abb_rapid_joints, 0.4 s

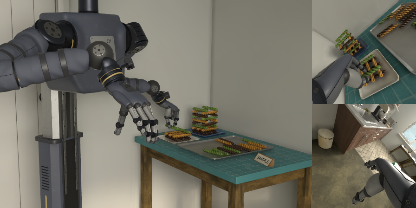R joints 37 69 -36 125 -129 76 -133, 490 -307 283, 0 0 -100, 100 0 0, 96, tips 15 -12 123, 21 106 124, 4 106 125, -13 107 122, -28 104 102. L joints -57 6 67 104 48 -46 9, -3 642 77, 0 0 -100, -40 -92 0, 2, tips 15 -34 124, 16 -59 126, 7 -45 63, -10 -42 56, -22 -41 51. Torso joints 790. Base. Camera 1151 -1181 541, -56 81 -16, 82 57 0
T_ROB_R: MoveAbsJ [37.3,68.9,-35.8,125.0,-128.6,76.3,-133.3], vmax, fine, tool0;
T_ROB_R: g_MoveTo 96.0;
T_ROB_R: Set_thumb [14.9,-12.0,123.1];
T_ROB_R: Set_index [21.1,105.7,124.2];
T_ROB_R: Set_middle [3.9,106.3,125.3];
T_ROB_R: Set_ring [-12.6,106.7,121.6];
T_ROB_R: Set_little [-28.2,104.4,102.2];
T_ROB_L: MoveAbsJ [-56.7,6.3,66.7,104.1,47.7,-45.5,9.2], vmax, fine, tool0;
T_ROB_L: g_MoveTo 2.4;
T_ROB_L: Set_thumb [15.0,-34.5,124.1];
T_ROB_L: Set_index [15.8,-58.8,125.6];
T_ROB_L: Set_middle [6.5,-44.9,62.8];
T_ROB_L: Set_ring [-10.4,-42.2,56.1];
T_ROB_L: Set_little [-21.9,-41.4,51.3];
Set_torso [790.3];
Set_base [0.0,0.0,0.0];

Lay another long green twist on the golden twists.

T_ROB_L: MoveAbsJ [-55.0,6.4,65.1,101.5,46.6,-43.6,8.3], vmax, fine, tool0;
T_ROB_L: g_MoveTo 0.0;
T_ROB_L: Set_thumb [15.8,-46.0,120.8];
T_ROB_L: Set_index [17.6,-47.4,121.8];
T_ROB_L: Set_middle [6.5,-44.9,63.1];
T_ROB_L: Set_ring [-10.6,-42.4,55.8];
T_ROB_L: Set_little [-21.4,-41.4,51.3];
